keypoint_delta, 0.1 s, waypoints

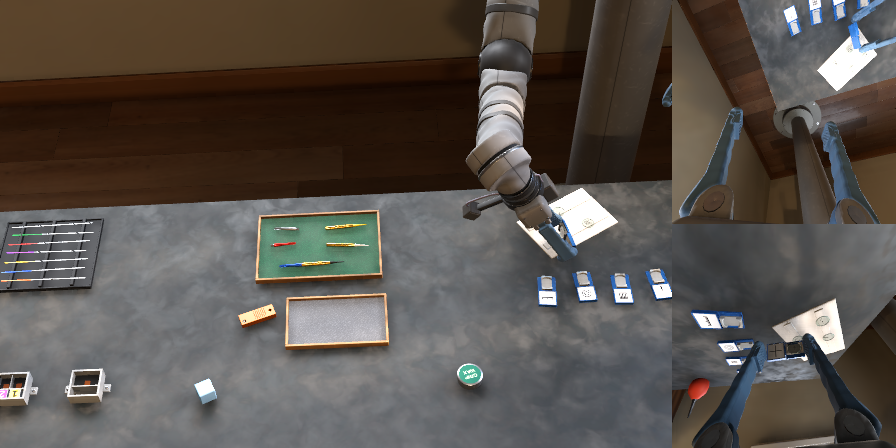R 304 1340 1113, 48 87 10, -19 -1 98, 58. L 544 1146 1210, 0 100 0, -90 0 44, 124. Camera 1382, -4 76 65, 100 6 0

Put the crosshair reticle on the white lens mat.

R479522497534476511535477502 L500500500
